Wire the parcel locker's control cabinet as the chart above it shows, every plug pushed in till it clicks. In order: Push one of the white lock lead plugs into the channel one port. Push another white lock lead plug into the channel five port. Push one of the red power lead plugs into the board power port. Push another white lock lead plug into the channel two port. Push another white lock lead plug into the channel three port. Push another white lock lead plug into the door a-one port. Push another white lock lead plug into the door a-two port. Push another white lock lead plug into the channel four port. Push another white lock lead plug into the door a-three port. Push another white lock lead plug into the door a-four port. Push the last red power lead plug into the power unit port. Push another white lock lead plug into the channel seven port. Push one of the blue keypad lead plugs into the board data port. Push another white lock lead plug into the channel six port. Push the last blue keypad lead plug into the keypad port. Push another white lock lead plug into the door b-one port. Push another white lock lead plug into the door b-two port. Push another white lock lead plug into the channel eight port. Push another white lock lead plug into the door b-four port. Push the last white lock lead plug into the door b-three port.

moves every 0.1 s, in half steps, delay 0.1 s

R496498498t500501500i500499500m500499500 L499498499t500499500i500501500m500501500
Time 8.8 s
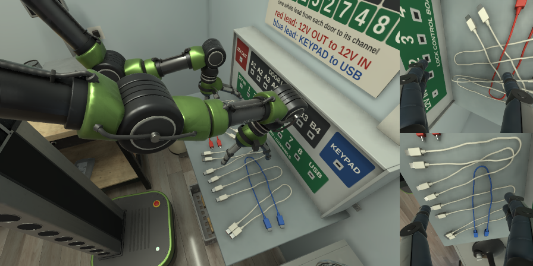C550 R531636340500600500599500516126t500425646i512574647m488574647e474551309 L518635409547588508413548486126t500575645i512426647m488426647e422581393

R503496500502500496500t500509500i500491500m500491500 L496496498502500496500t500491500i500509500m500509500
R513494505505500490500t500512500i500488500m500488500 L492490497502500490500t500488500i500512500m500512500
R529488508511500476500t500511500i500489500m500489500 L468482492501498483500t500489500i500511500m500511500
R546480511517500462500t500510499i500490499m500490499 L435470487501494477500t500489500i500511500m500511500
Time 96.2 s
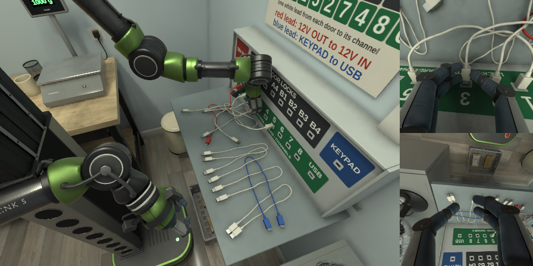C550 R483621292532593518451500587023t500479646i512520647m488520647e380558259 L550639403519598498479507597011t500514645i512485646m488486647e457571392

L513498505
Lt500488495i500510496
Lt500486494i500512495m500513495
Lt500485494i500513495m500514495
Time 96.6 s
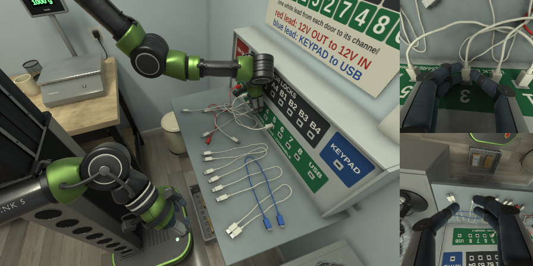C550 R483621292532593518451500587023t500479646i512520647m488520647e380558259 L551639404519598498479507597011t500514645i512485646m488487647e459569392

Lt500484493m500514494
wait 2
Lt500477488i500519492m500520491
L506498503t500472484i500523489m500524488
L511498503t500472484i500524489m500525488
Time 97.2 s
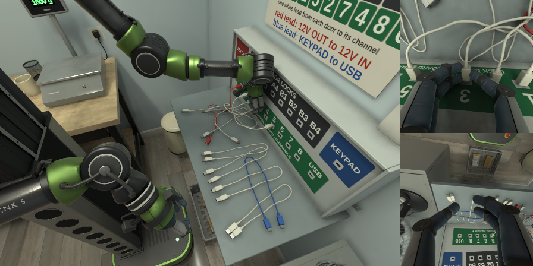C550 R483621292532593518451500587023t500479646i512520647m488520647e380558259 L551639404519598498479507597010t500513645i512485646m488487647e459569392

L518498508i500524488
L524498508
L528498509
L528498509
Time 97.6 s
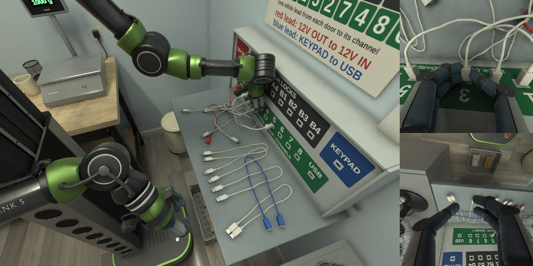C550 R482621292532593518451500587023t500479646i512520647m488520647e380558259 L552639404519598498479506597009t500512644i512485646m488487647e462567392

L520498506t500472483i500523489m500524488
L511498503
L500498500
hold
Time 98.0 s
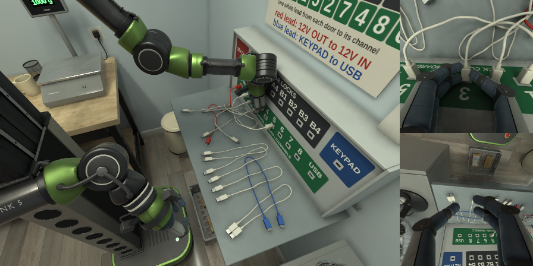C550 R482621292532593518451500587023t500479646i512520647m488520647e380558259 L553639404518598497479507598009t500512644i512485646m488487646e463567392

L499498499
hold
hold
hold
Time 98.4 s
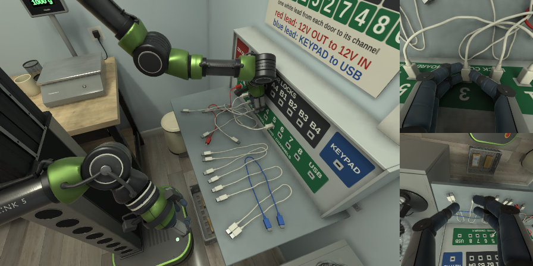C550 R483621292532593518451500587023t500479646i512520647m488520647e380558259 L553639404519598497479507598009t500512644i512485646m488487646e461568392

L500498500500500500500t500478489i500518493m500519492
L497496500t500492497i500506498m500507498
L492486497499500490500t500501500i500499500m500499500
L482474495499500479500t500502500i500498500m500498500
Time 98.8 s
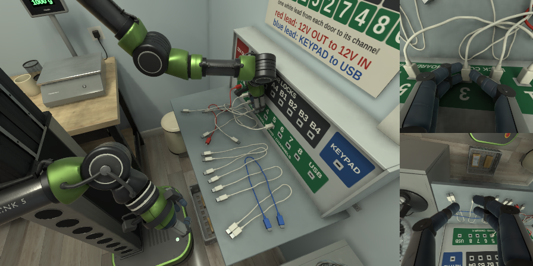C550 R483621292532593518451500587023t500479646i512520647m488520647e380558259 L553638404520598497479507597012t500514645i512484647m488486647e460569392

L453456494491490462500t500503500i500497500m500497500
L422442493485476449500t500503500i500496500m500496500
L395444500468446442500i500498500m500495500
L381454505451420442500t500503500i500499500
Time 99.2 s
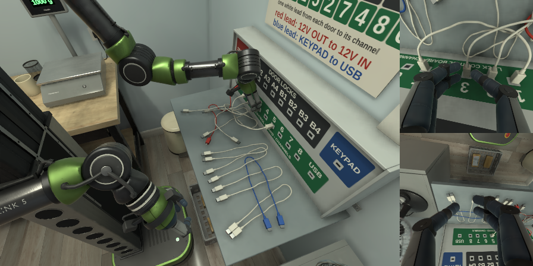C550 R483621292532593518451500587023t500479646i512520647m488520647e380558258 L546632403538592495474516595018t500517645i512481647m488483647e447577392

L379468512437398447500t500503500
L382480518429384457500
L383486525427376469500i500499500
L386492528428374479500
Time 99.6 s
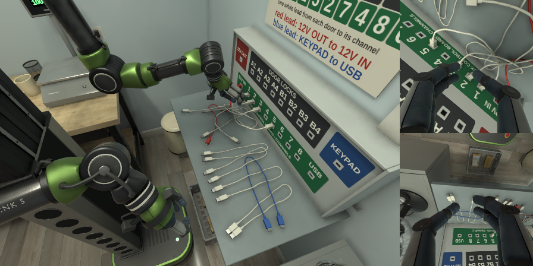C550 R482621292532593518451500587023t500479646i512520647m488520647e380558259 L529627405566575496441554560022t500520645i512481647m488480647e420585394

L384498532431372491500
L384504535434370499500
L386508539435368509500
L386514542437368518500t500501501
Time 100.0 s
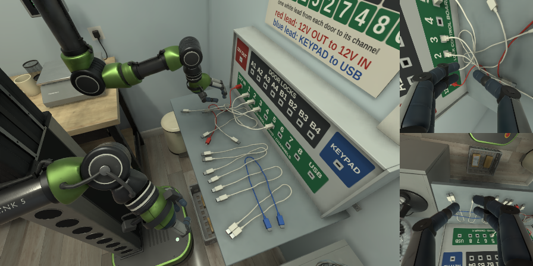C550 R483621292532593518451500587023t500479646i512520647m488520647e380558259 L511626410566573516428568487023t500520645i512480647m488480647e404586394

L385522547440368526500
L387532552442370535500
L386550557446372545500
L389568560447380552500
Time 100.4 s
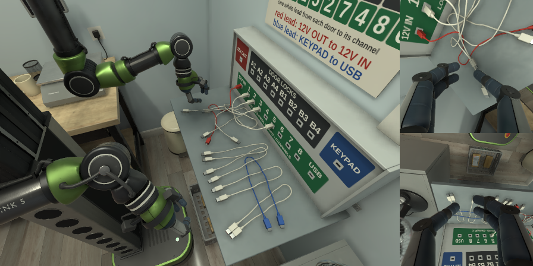C550 R483621292532593518451500587023t500479646i512520647m488520647e380558259 L493630418538588527454544423024t500521646i512480647m488480647e398585392

L405586554454404554500
L428596543463432551500
L455586528475460540500
L477566516484480529500
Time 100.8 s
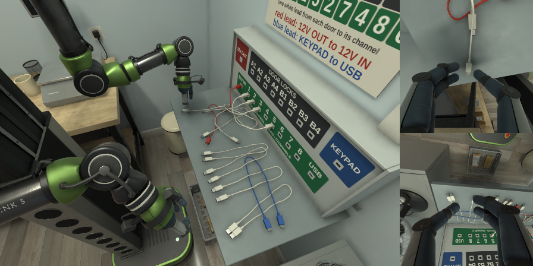C550 R482621292532593518451500587023t500479646i512520647m488520647e380558259 L478644426500599514491514401024t500521646i512480647m488480647e403586393

L488540508
hold
L497508500
hold
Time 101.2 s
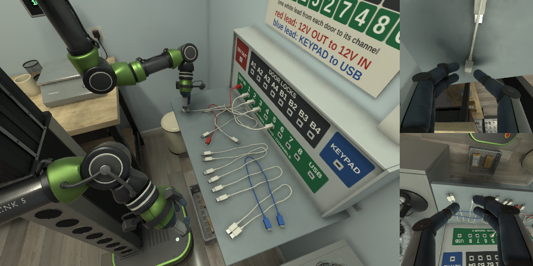C550 R483621292532593518451500587023t500479646i512520647m488520647e380558259 L475651427490599509496508400024t500521646i512480647m488480647e409586396

L500500500500500500500
hold
L500500500t500498500i500502500m500502500
L501508499497502503500t500496498i500502499m500503499
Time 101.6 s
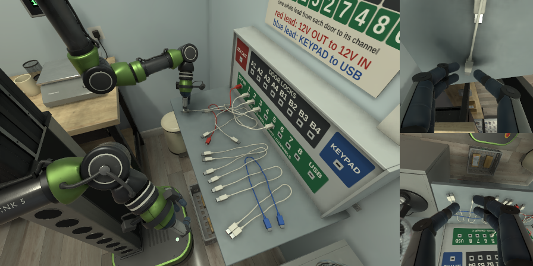C550 R483621292532593518451500587023t500479646i512520647m488520647e380558259 L475651427489599509496508400024t500521646i512480647m488480647e409586396

L502518496496504504500t500498500i500502500m500502500
L504530496494508508500
L503540497493508513500
L501536499
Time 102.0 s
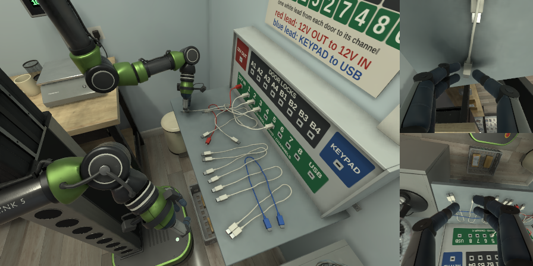C550 R483621292532593518451500587023t500479646i512520647m488520647e380558259 L476654427487599507493506400020t500519646i512482646m488482647e410586397

L500530500496504507500
hold
hold
hold
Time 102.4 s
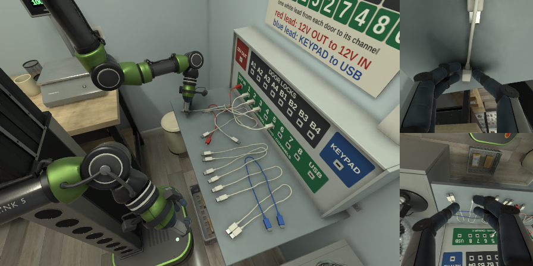C550 R483621292532593518451500587023t500479646i512520647m488520647e380558259 L476658427483598505491503400020t500519646i512482646m488482647e414585399

hold
Lt500501500
hold
Lt500496500i500503501m500504500
Lt500495500i500504501m500506500
Li500504500
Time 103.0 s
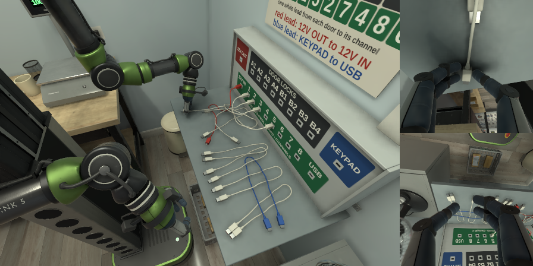C550 R483621292532593518451500587023t500479646i512520647m488520647e380558259 L476658427483598505491503400016t500517646i512483647m488484647e414585399

Lt500494500i500505500m500506500
Lt500499500i500506500m500501500
Lm500500499
Lt500493497i500504498m500507497
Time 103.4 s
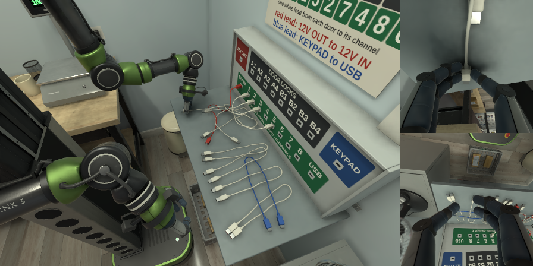C550 R483621292532593518451500587023t500479646i512520647m488520647e380558259 L476658427483598505491504400013t500516646i512485647m488485648e414585399

Lt500486494i500508496m500512495
Lt500481491i500513495m500516494
Li500513495
hold
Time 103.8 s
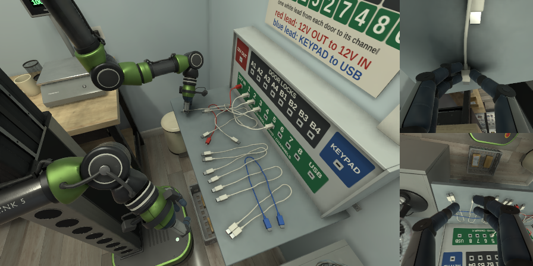C550 R483621292532593518451500587023t500479646i512520647m488520647e380558259 L476658427483598505491504400010t500513645i512485646m488487647e414585399

L497502497t500484493
L497500497
L497490497502500496500
L497476497505500490500
L500446497510500482500t500486494i500511496m500514494
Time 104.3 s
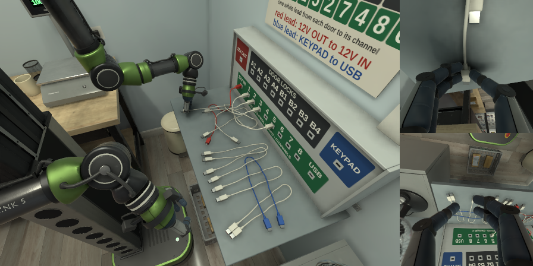C550 R483621292532593518451500587023t500479646i512520647m488520647e380558259 L476658427484599505491504401010t500513645i512485646m488487647e414585399

L504418499515502472500t500489496i500509497m500512496
L513386496524512461500
L524364496531524451500t500488495i500510497m500513495
L538354494540548443500t500485494i500512496m500514494
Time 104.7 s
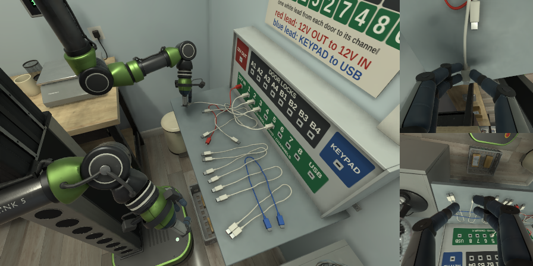C550 R483621292532593518451500587023t500479646i512520647m488520647e380558259 L478645427500599514489514402010t500513645i512485646m488487647e406586394

L551358493547570442500t500484493m500515494
L560376493553588448500i500513495
L565396494555600456500
L567416495558606468500
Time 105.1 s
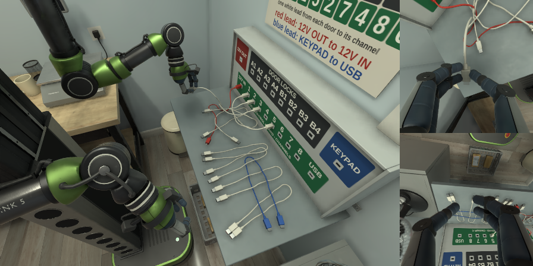C550 R482621292532593518451500587023t500479646i512520647m488520647e380558259 L486623426537588531464544418010t500513645i512486646m488487647e396585389

L567430495557610476500t500488495i500509496m500512495
L565442496560610485500t500489496i500508497m500511496
L565450496561612495500
L565460496562610502500
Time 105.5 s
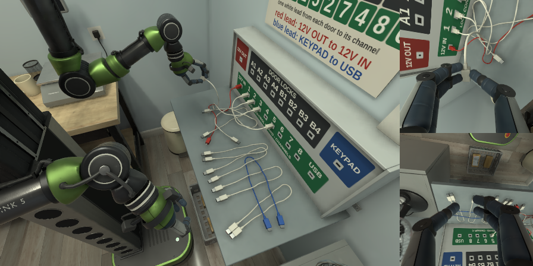C550 R483621292532593518451500587023t500479646i512520647m488520647e380558259 L498612426565572525436570467010t500513645i512485646m488487647e395585390

L568466496562610510500t500488495i500509497
L568472496562610519500t500486494i500511496m500513495
L571476497563608526500t500484493i500512495m500514494
L572482498563606534500m500515494
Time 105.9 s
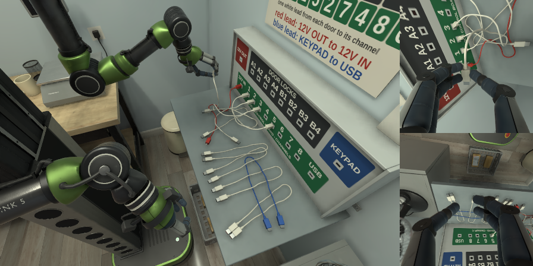C550 R483621292532593518451500587023t500479646i512520647m488520647e380558259 L509607425571570506432566531010t500513645i512486646m488487647e402586393

L575488498561604541500
L582494500558600550500
L591498500553594557500
L599508506543578558500
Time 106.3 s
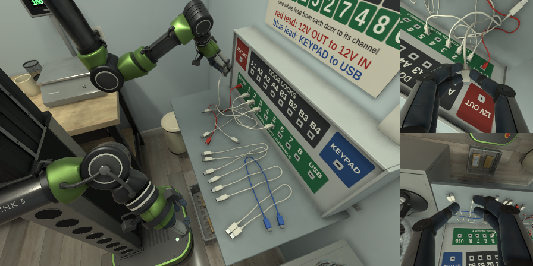C550 R483621292532593518451500587023t500479646i512520647m488520647e380558259 L521605424554584495454534582010t500513645i512486646m488487647e418585397

L602514509532558555500
L586516513518536543500
L563514512509518530500
L536508510
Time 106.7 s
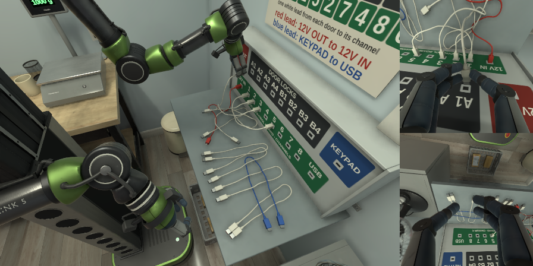C550 R483621292532593518451500587023t500479646i512520647m488520647e380558258 L536608426527596498476509597010t500513645i512486646m488487647e441579399

hold
Lt500488495i500509497m500512495
Lt500489496m500511496
hold
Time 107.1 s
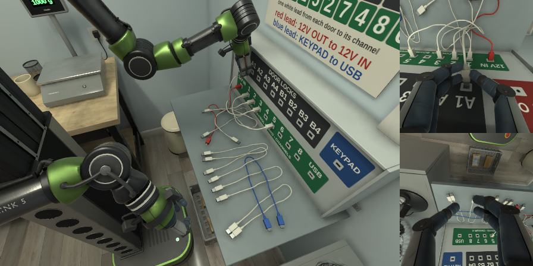C550 R483621292532593518451500587023t500479646i512520647m488520647e380558258 L539609427522598498478507597010t500513645i512486646m488487647e448576400

Li500509497
hold
hold
hold
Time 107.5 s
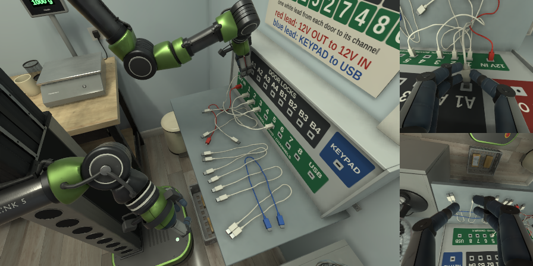C550 R483621292532593518451500587023t500479646i512520647m488520647e380558259 L539609427522598498478507597010t500514645i512486646m488487647e448576400

hold
hold
L503500500504506502500
L508500503508510503500
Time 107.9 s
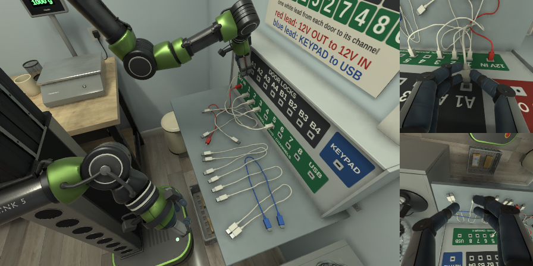C550 R483621292532593518451500587023t500479646i512520647m488520647e380558259 L539609427522597498478507597010t500514645i512486646m488487647e448576400

L511498503508510503500
L511498503507506502500
L510498505
L510500505
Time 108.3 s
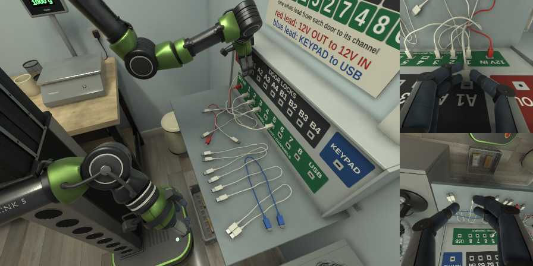C550 R483621292532593518451500587023t500479646i512520647m488520647e380558259 L541609427521598501482502598010t500514645i512486646m488487647e450575399

L510498505
L510498505
L510498505t500488495m500512495
Lt500486494i500511496m500513495
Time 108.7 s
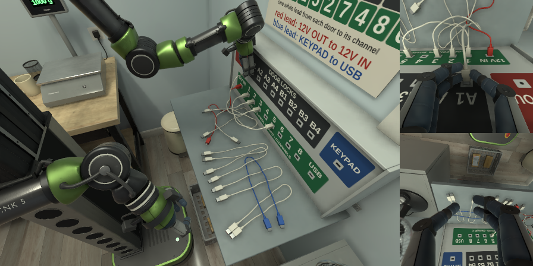C550 R483621292532593518451500587023t500479646i512520647m488520647e380558259 L542609428520598502482502598010t500514645i512485646m488487647e451574400

Lt500484493i500512495m500514494
Li500513495m500515494
hold
hold
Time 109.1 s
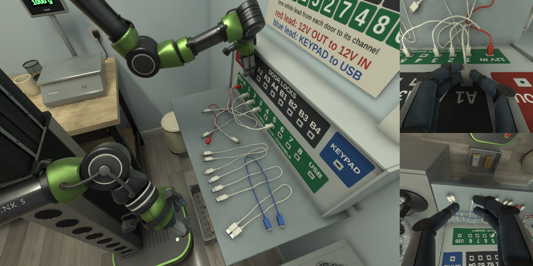C550 R483621292532593518451500587023t500479646i512520647m488520647e380558259 L543609428520598502482502598010t500513645i512486646m488487647e451574400

hold
Lt500481491i500515494m500517493
L506498503t500473484i500522489m500524488
L511498503t500472484i500523489m500525488
L520498506m500526487
L525500509
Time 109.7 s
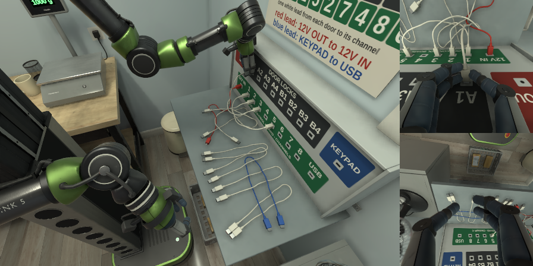C550 R482621292532593518451500587023t500479646i512520647m488520647e380558259 L543609428520598501482502598008t500512644i512486646m488487647e452574400

L529500511
L528498509t500472483m500525487
L522500506
L508500503
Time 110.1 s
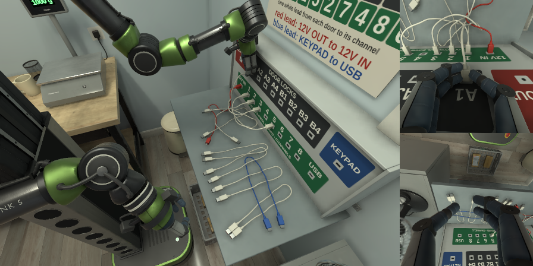C550 R482621292532593518451500587023t500479646i512520647m488520647e380558259 L544609429519598501482502598009t500512644i512486646m488487647e454572400

L499500499
L497500497
L499500499
hold
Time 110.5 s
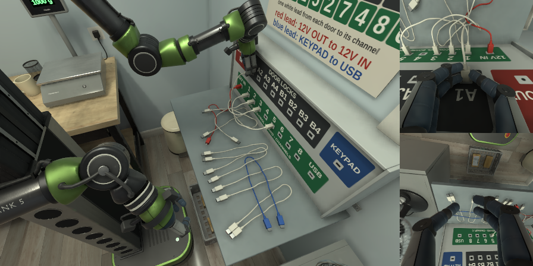C550 R483621292532593518451500587023t500479646i512520647m488520647e380558259 L544609429520598501482502598008t500512644i512486646m488487647e453573400

hold
hold
L499498499500500500500t500485493i500512496m500513495
L497498497t500501500i500501500m500501500
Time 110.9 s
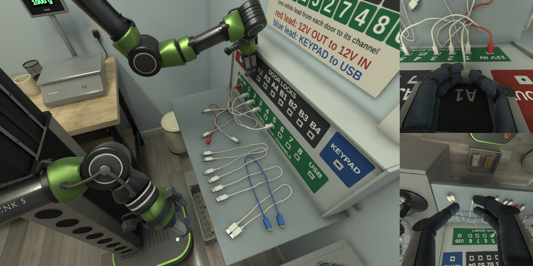C550 R483621292532593518451500587023t500479646i512520647m488520647e380558259 L544609429520598501482502598008t500512644i512486646m488487647e453573400

L492486497500500494500t500501500i500499500m500499500
L482474495500498486500t500502500i500497500m500497500
L458456490495488466500t500502500i500496500m500496500
L433446484486474450500t500503500i500496500m500496500
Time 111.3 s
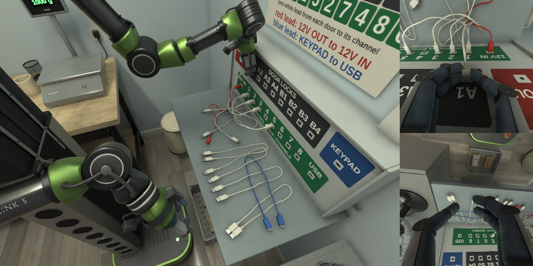C550 R483621292532593518451500587023t500479646i512520647m488520647e380558259 L543607428524597502482503598013t500515645i512484646m488485647e451574400

L417454482469450435500i500498500m500495500
L413466483451428428500t500503500i500499500
L420484488437410430500t500503500i500499500
L427496489428400436500
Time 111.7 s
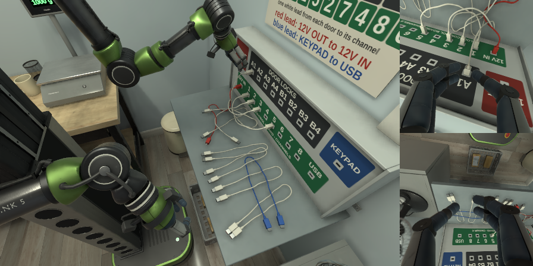C550 R482621292532593518451500587023t500479646i512520647m488520647e380558259 L532600425556583498461528588021t500519645i512481646m488480647e433582398

L434506491422394447500
L437512491418390456500t500501501
L441520493416388466500
L444526493416386478500
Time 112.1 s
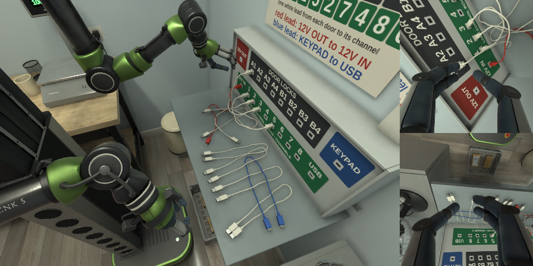C550 R483621292532593518451500587023t500479646i512520647m488520647e380558259 L523600424577563506439571536023t500521645i512480646m488480647e414585396

L446534496415384489500
L448542497415382500500
L452554499418382512500
L453568500419382524500
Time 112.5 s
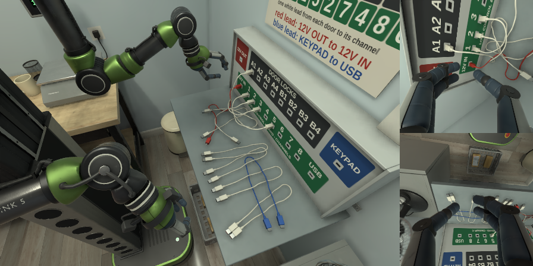C550 R483621292532593518451500587023t500479646i512520647m488520647e380558259 L514605423572565526445575463024t500521646i512480646m488480647e406586394

L458588502422386537500
L462608503426392553500
L467632506436408566500
L474652508445426573500m500501500
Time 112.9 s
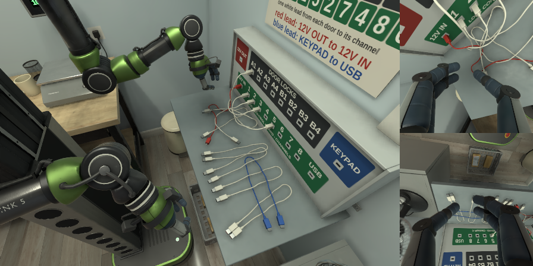C550 R483621292532593518451500587023t500479646i512520647m488520647e380558259 L507623424532591526477534409024t500521646i512480646m488480647e414585397

L484650507458452572500
L491636505468474563500
L494604503477490549500
L496572501485496536500
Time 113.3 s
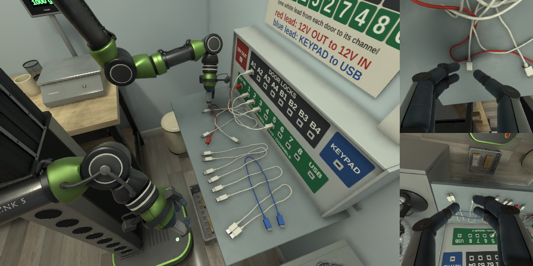C550 R483621292532593518451500587023t500479646i512520647m488520647e380558259 L504644425496599511489511401023t500521646i512480646m488480647e426583402

L496540498491500522500
hold
hold
hold
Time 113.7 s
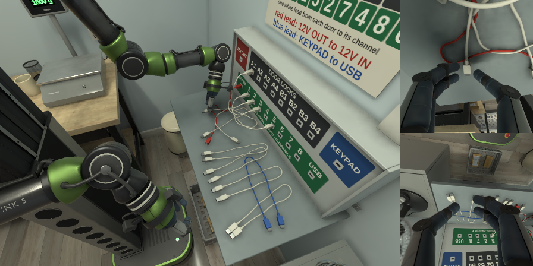C550 R483621292532593518451500587023t500479646i512520647m488520647e380558259 L504651425483598506489504401023t500521646i512480646m488480647e436580407

L497500500
hold
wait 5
L492500500499492496500t500497499i500501500m500502499
L489504500499484493500t500494498i500503499m500505498
